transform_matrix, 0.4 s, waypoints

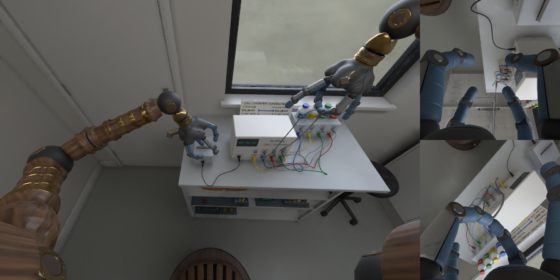R 582 -390 1357, 1 21 -98, 100 -3 0, 0, tips 0 -7 164, 116 0 177, 0 10 164, -116 0 177. L 584 10 1136, -1 -47 -89, 73 60 -33, 80, tips 0 50 179, 50 0 179, 0 -50 179, -49 0 179. Base. Head 0 50. Camera 114 0 1754, 64 0 -77, 0 -100 0
right matrix: 0.026 1.000 0.009 0.582 0.977 -0.027 0.210 -0.390 0.211 0.004 -0.978 1.357; gripper: 0.000; thumb: 0.000 -0.007 0.164; index: 0.116 0.000 0.177; middle: 0.000 0.010 0.164; ring: -0.116 0.000 0.177
left matrix: -0.687 0.727 -0.010 0.584 0.647 0.605 -0.465 0.010 -0.332 -0.326 -0.885 1.136; gripper: 0.080; thumb: 0.000 0.050 0.179; index: 0.050 0.000 0.179; middle: 0.000 -0.050 0.179; ring: -0.049 0.000 0.179
base: 0.000 0.000 0.000
head: 0.001 0.874

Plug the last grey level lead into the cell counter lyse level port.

right matrix: 0.025 1.000 0.009 0.582 0.977 -0.027 0.212 -0.391 0.212 0.003 -0.977 1.356; thumb: 0.000 -0.001 0.160; index: 0.115 0.000 0.177; middle: 0.000 0.001 0.158; ring: -0.115 0.000 0.177
left matrix: -0.687 0.726 -0.010 0.584 0.647 0.605 -0.464 0.010 -0.331 -0.325 -0.886 1.136
base: -0.005 -0.099 0.000
